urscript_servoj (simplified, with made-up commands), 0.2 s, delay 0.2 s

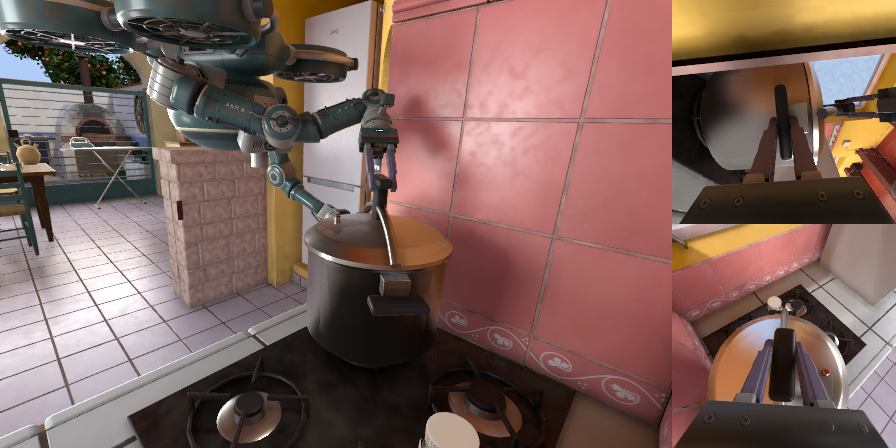R joints 64 -19 -28 49 -30 -114 -97, 472 -135 381, 29 -64 -71, -92 -40 -1, 31. L joints -3 12 -13 69 131 -44 142, 378 52 207, 69 -73 0, 0 0 100, 16. Torso joints 870. Camera 608 -795 486, -32 91 -28, 94 34 4
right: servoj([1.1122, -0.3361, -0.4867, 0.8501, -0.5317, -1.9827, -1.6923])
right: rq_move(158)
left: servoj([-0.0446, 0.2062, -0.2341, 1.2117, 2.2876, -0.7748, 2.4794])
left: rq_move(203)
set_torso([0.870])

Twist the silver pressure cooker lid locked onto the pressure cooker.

right: servoj([1.1162, -0.3358, -0.4861, 0.8418, -0.5282, -1.9804, -1.6893])
right: rq_move(116)
left: servoj([-0.0452, 0.2091, -0.2372, 1.2191, 2.2856, -0.7692, 2.4865])
left: rq_move(165)
